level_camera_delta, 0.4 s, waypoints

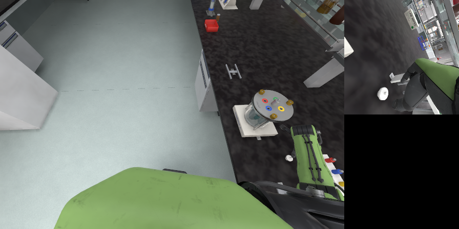R 670 692 145, 9 90 -43, 98 0 21, 29, tips 15 16 125, 15 77 126, 7 43 74, -10 40 66. Base. Camera 1589, 0 87 49, 100 0 0

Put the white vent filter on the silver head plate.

R499563494501444500499t500500500i499500500m500501499r500500499
